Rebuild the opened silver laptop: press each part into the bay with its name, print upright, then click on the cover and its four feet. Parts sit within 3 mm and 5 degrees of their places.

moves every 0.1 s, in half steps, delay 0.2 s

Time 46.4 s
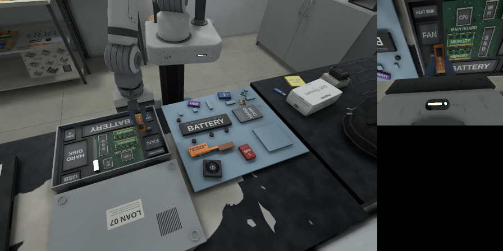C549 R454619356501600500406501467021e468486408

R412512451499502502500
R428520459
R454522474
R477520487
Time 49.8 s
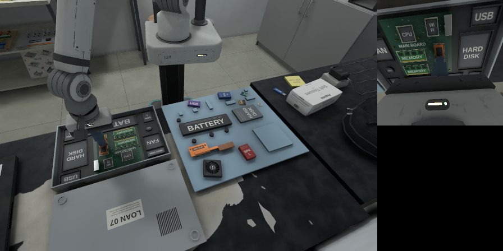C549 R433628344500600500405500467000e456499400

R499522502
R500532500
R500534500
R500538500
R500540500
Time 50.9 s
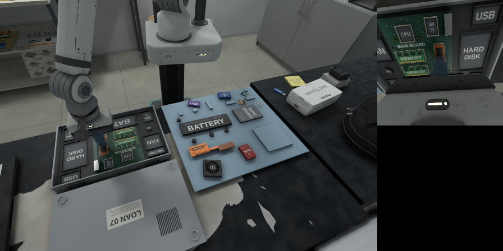C549 R433629344500600500405500467000e455500400

R551440528500504500500
R580462543500510500500
R598484552500516500500
R601492554500518500500
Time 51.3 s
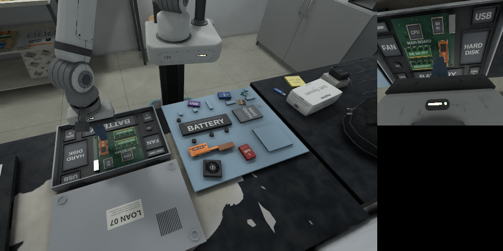C549 R442620349500600500405500470010e462490405

R601498556501520498500
R601500554501520498500
R601500554501520498500
R601500554500520500500
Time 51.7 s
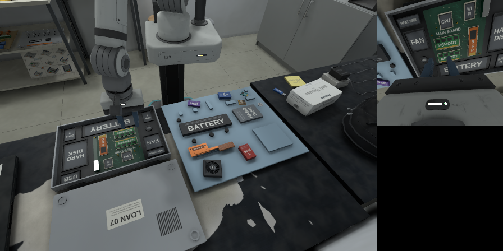C549 R460619359500600500402500482035e473483410

R601500554500520500500
R601500554501520498500
R601500556501522498500
R601500556501522498500
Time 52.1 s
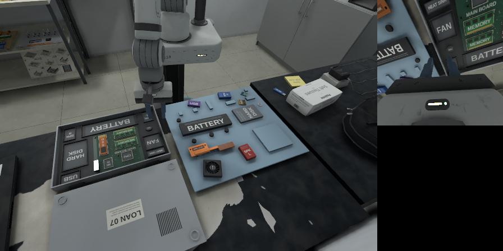C549 R483619371500600500400500498035e485478414

R601500554501520498500
R601500554501520498500
R601500554500520500500
R601500554500522500500
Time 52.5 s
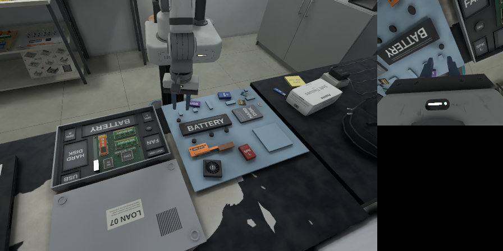C549 R504619383500600500401500513035e497475419

R601500554501520498500
R601500554501520498500
R603500555501520498500
R603500555501522498500
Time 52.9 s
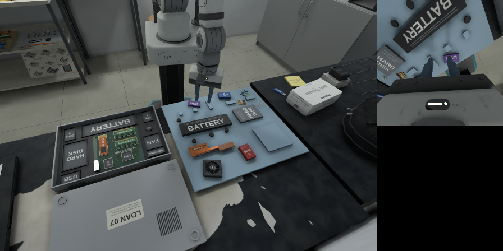C549 R524619394500600500404500527035e510474425

R603500555501522498500
R603500555501520498500
R604502553501518498500
R598506551501516498500
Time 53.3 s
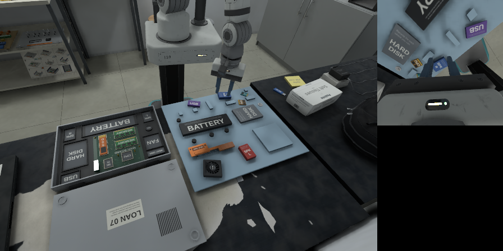C549 R542619403500600500408500539035e522475432

R585512546501512498500
R569518537
R545522522
R522522510
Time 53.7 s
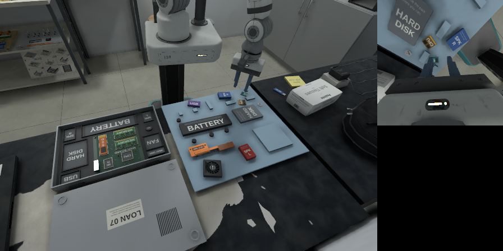C549 R562621414500600500413500548035e533478438

R507512503
R502504501500500500500
hold
hold
